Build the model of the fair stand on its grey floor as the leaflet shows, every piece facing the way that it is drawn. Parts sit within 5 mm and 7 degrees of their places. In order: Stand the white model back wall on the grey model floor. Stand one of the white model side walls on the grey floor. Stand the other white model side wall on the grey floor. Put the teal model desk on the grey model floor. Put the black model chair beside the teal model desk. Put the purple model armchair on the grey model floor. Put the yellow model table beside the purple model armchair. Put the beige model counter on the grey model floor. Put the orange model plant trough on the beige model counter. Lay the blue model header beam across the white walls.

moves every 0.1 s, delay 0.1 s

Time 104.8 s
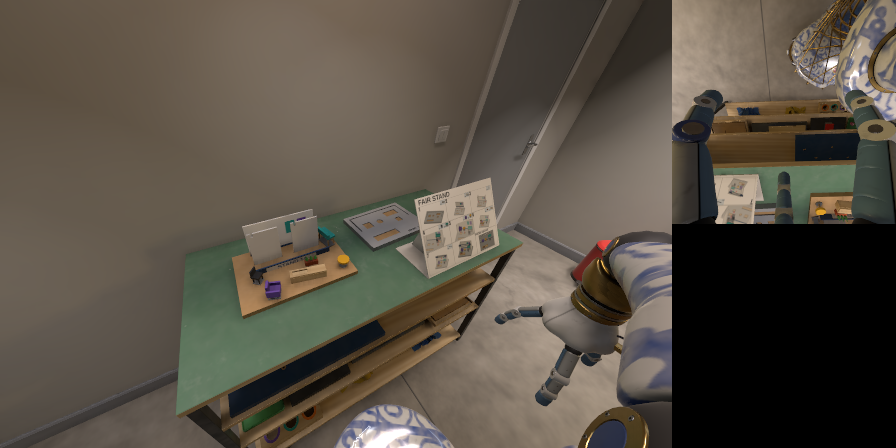C535 R601612302500600501400500509142t500418647i571541647m429541647e541535249

hold
R500498500
R500492500e500492500
R500484500e500483500
R500478500e500479500
R500474500e500480499
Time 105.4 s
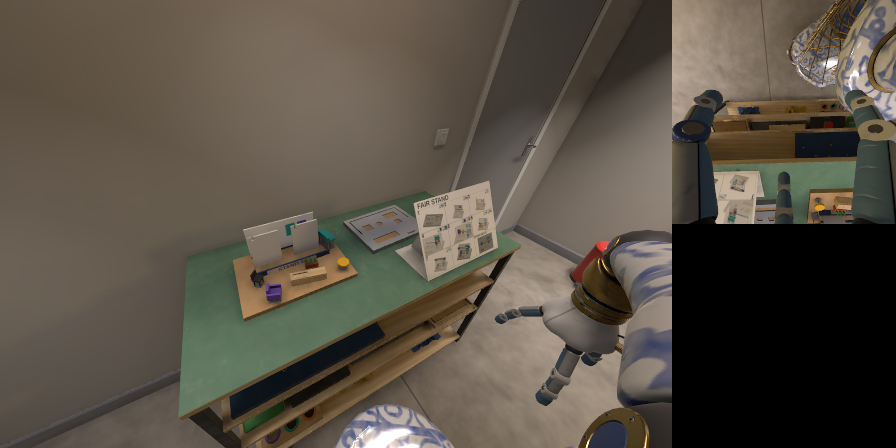C535 R601612302500600501400500509142t500418647i571541647m429541647e541536249

R500476500e500480500
R500479500e500480500
R500481500e500480500
R500481500e500480500
R500480500e500480500
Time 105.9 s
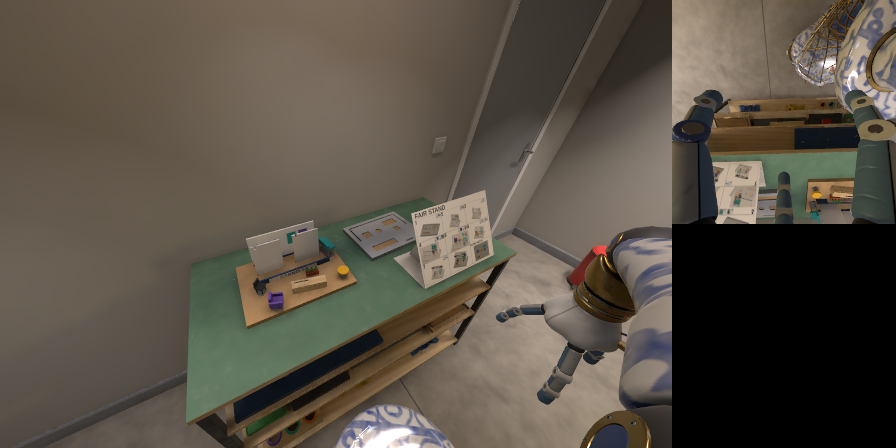C535 R601610302500600501400500509142t500418647i571541647m429541647e541535249

R500481500e500480500
R500482500e500479501
R500487500e501480501
R500493500e501489501
R500498500
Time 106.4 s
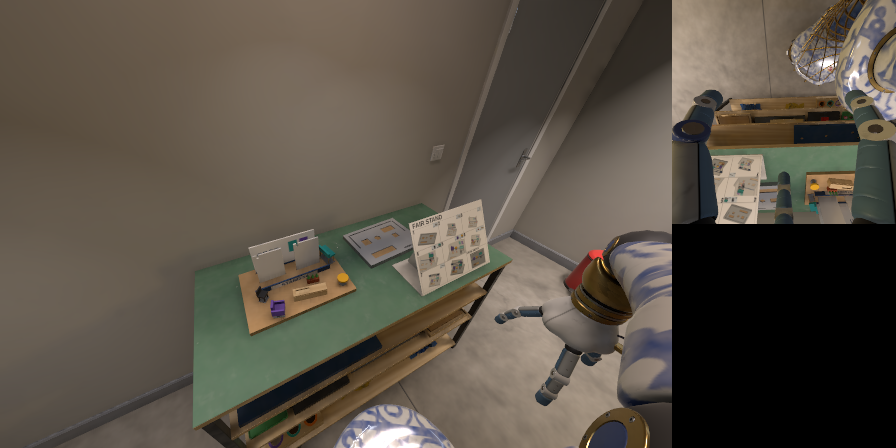C535 R601612302500600500400500509142t500418647i571541647m429541647e541535249

hold
hold
hold
B501499501
B505495507
B512489515
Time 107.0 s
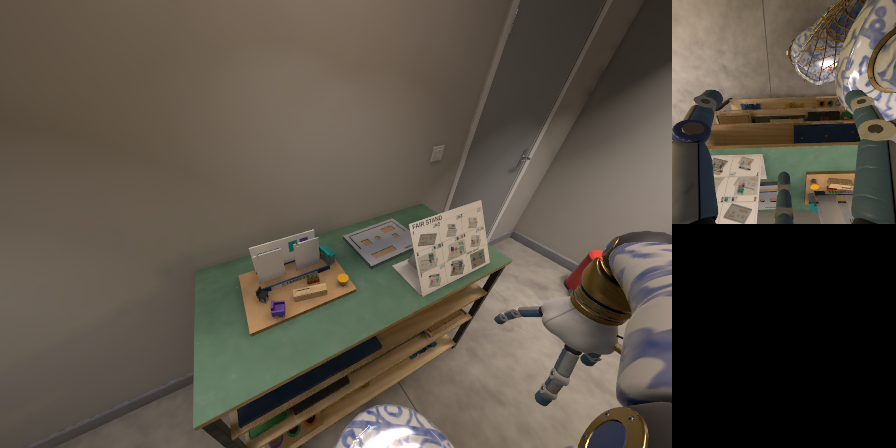C535 R601612302500600501400500509142t500418647i571541647m429541647e541535249

B520483524
B527477533
B533473540
B538469546
B543465552
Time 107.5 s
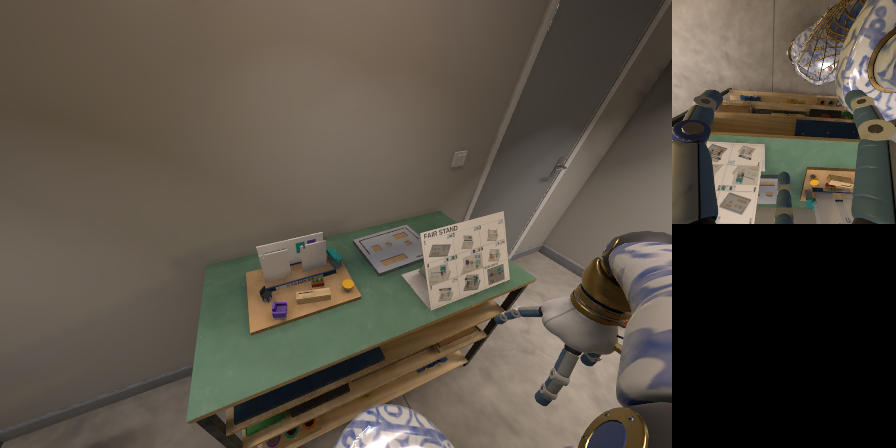C535 R601612302500600501400500509142t500418647i571541647m429541647e541535250

B545463555
B548461557
B548461557
B548461558
B546463555
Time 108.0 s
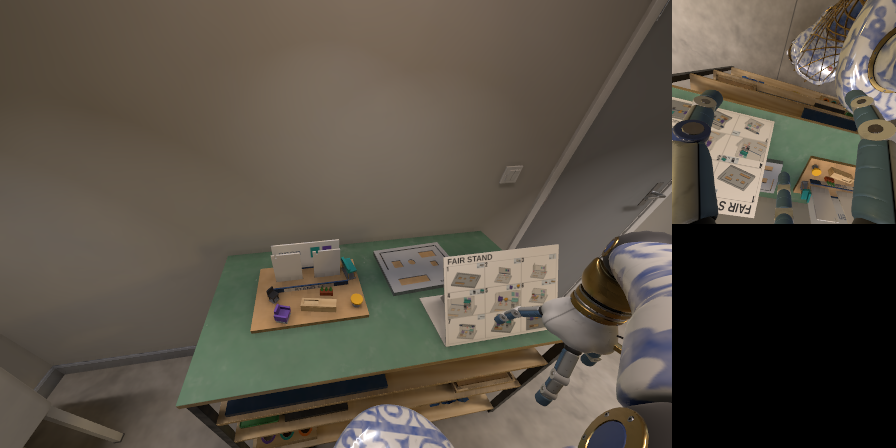C535 R600612302500600500400500509142t500418647i571541647m429541647e541535249

B543465552
B538469546
B533472540
B527477533
B520483525
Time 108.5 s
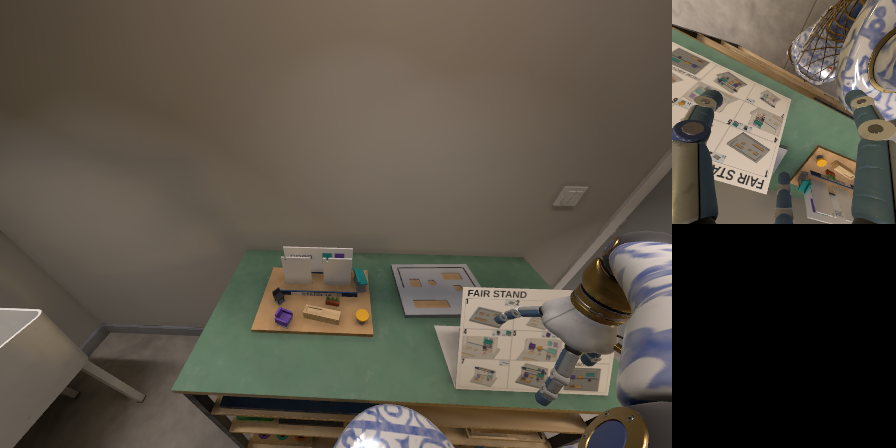C535 R601612302500600500400500509142t500418647i571541647m429541647e539535248

B513489516
B506494508
hold
hold
hold
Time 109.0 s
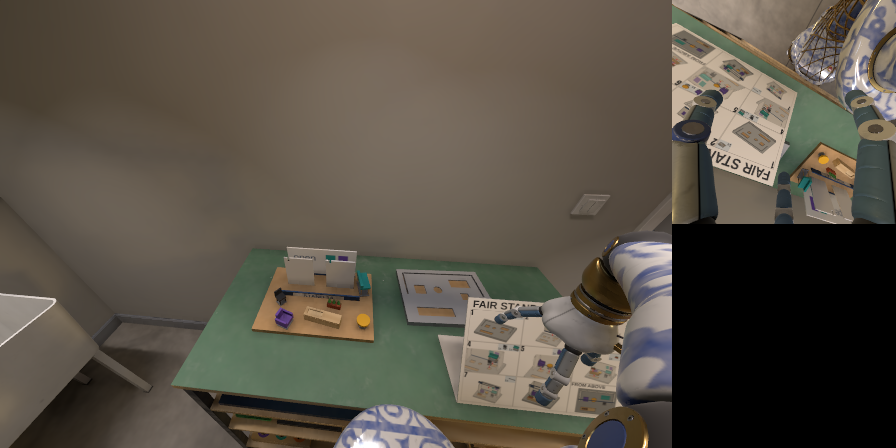C535 R601612302500600500400500509142t500418647i571541647m429541647e541535249

hold
hold
hold
R496500504500502500500t500504500i496498500m504498500
R491501509501504500500t500510500i492495500m508495500
R483502517502506500500t500512500i490494500m510494500
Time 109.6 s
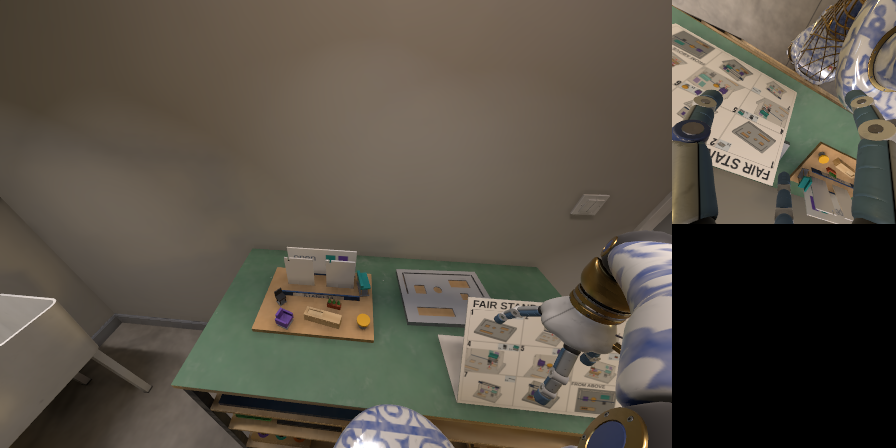C535 R599612303500600501401500511142t500421647i568539647m432539647e541535249

R475503525502509500500t500510500i491495500m509495500
R467504533503513500500t500507500i491495500m509495500
R461505539504515501500t500505500i491495500m509495500
R458505542504516501500t500505500i491495500m509495500
R458506542504517501500t500506500i491495500m509495500
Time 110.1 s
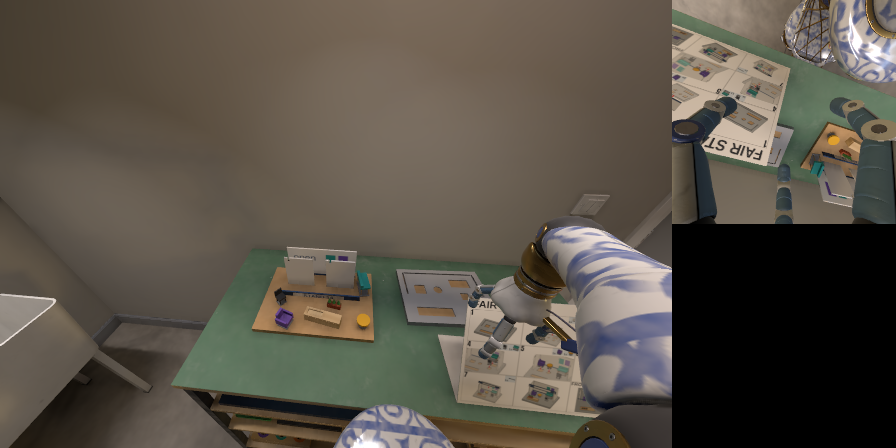C535 R583614320501600505406499533109t500435647i553531647m447531647e540535251

R458506543505517502500t500507500i491495500m509495500
R457505543505517502500t500508500i491494500m509495500
R457505543505517502500t500508500i490494500m510494500
R457506543505516503500t500508500i490494500m510494500
R457506544505516503500t500508500i489494500m510494500
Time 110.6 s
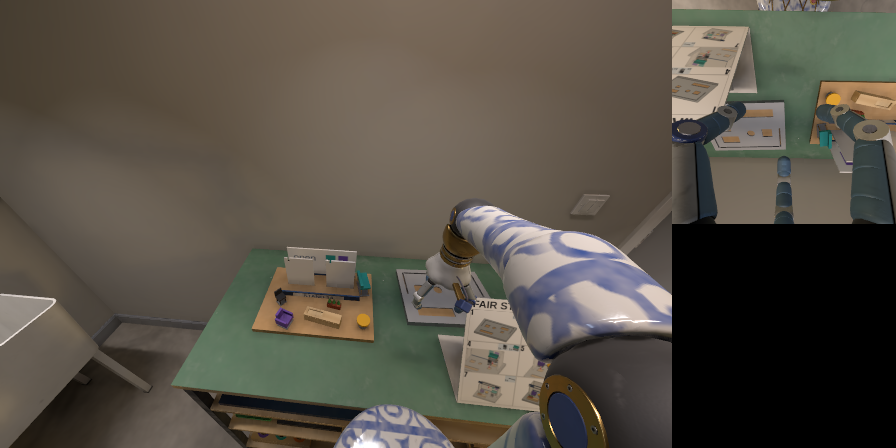C535 R562617341502599511419495559084t500445647i541524647m458524647e542535258

R458506543505517503500t500508500i489494500m511494500
R457506542505517503500t500511500i489494500m511494500
R458506543505516503500t500512499i493496499m510494499
R458507544505516504500t500513499i495497499m505497499
R458507543505516504500t500513500i496498500m504498500
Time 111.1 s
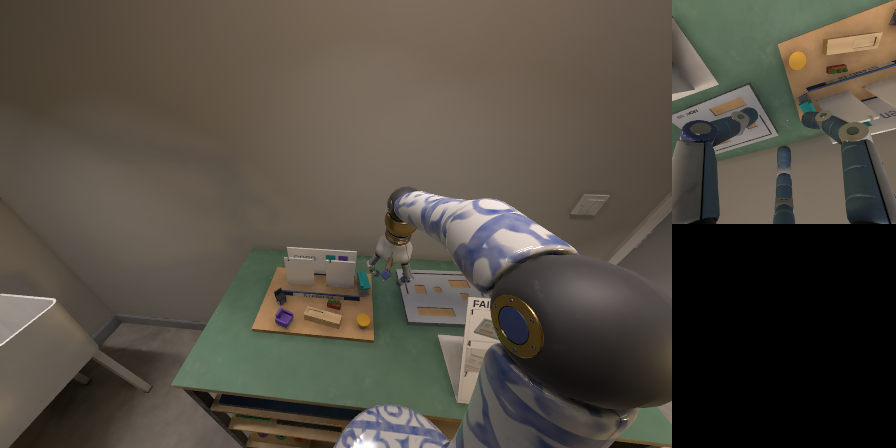C535 R536621367502598519445485582048t500462647i526515647m475514647e545539281

R458507542505516504500t500501500i497498499m503498499
R457508543505516504500t500508497i486492494m514492494
R458509543505516504500t500504500i499499500m501500500
R458510544505517504500t500507498i494497498m506497498
R459510543505516504500t500513496i488493494m512493494
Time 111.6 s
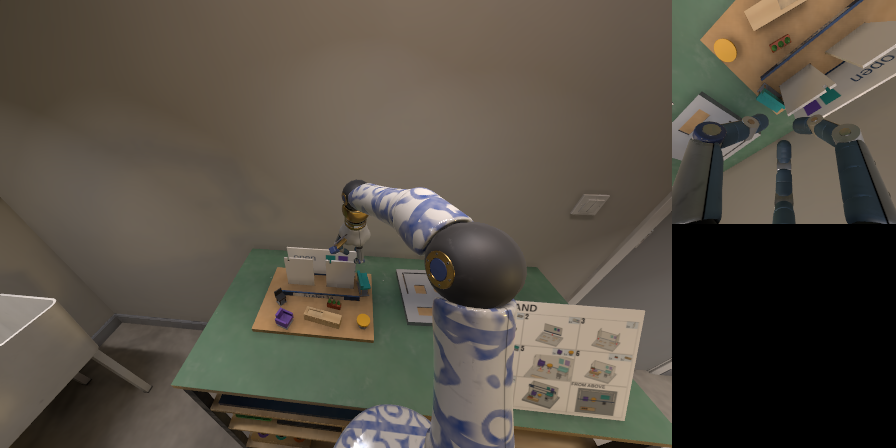C535 R512625391502597525474476593029t500474646i518510644m483510644e537550303

R459512543505516505500t500498501i503502502m496502502
R461515542506515505500t500497503i508505504m491505504
R464518539505514504500t500494503i511506505
R472521531504511503500
R481524521504507502500m498501500
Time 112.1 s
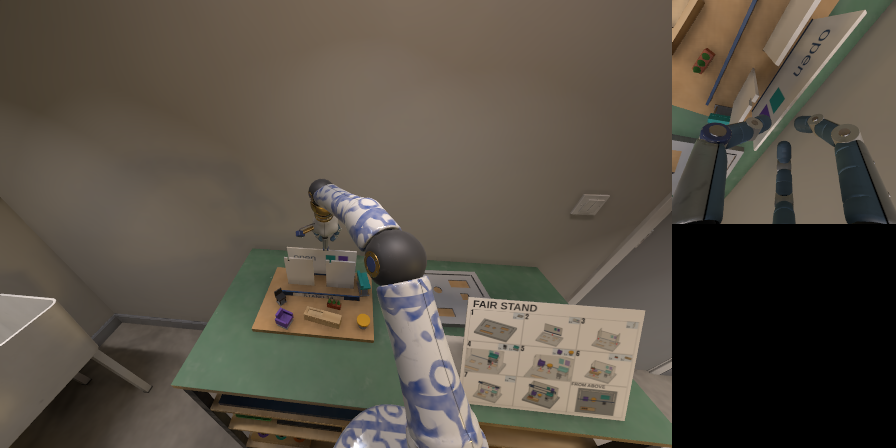C535 R490632412503595531503469595034t500475647i521512647m479513647e522570321

R492520510503504501500
R498514503
R501507501
R501502501
hold
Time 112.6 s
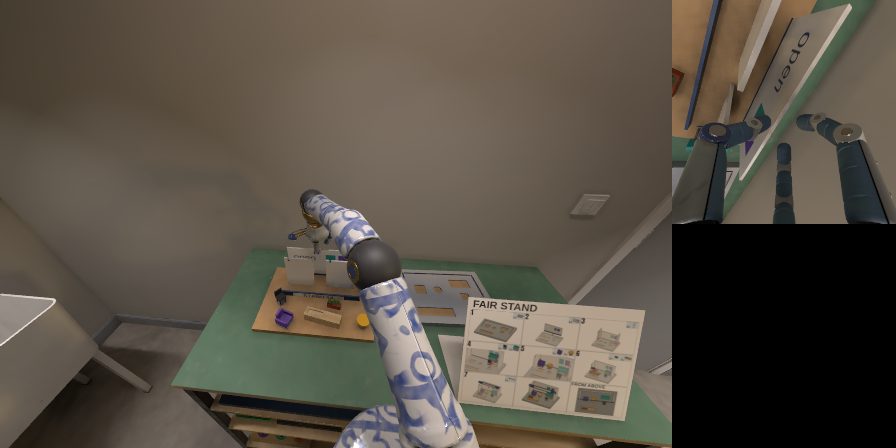C535 R487640417503594534508466594035t500474646i522513647m478513646e519574323

hold
R501502500
R502505500e505500502
R502509500
R502512501
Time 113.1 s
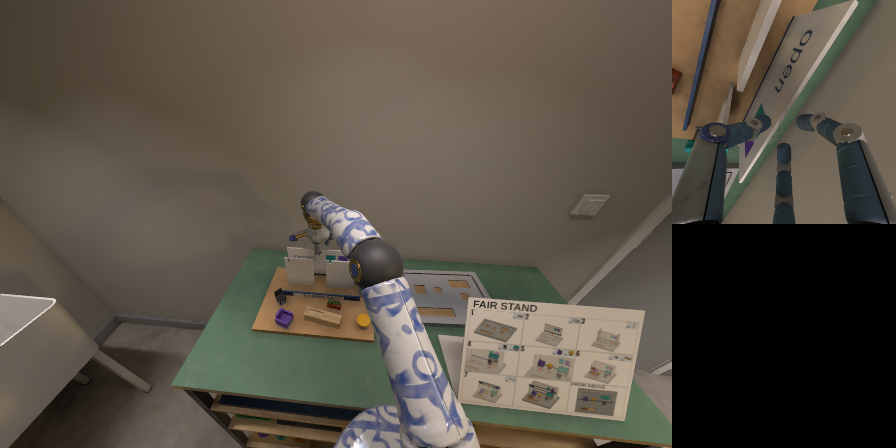C535 R487643417503594534508466594035t500474646i522513647m478513646e521574323

R501514501
R501513500
R501509500501500501500
R500505500
R500502499500500500500
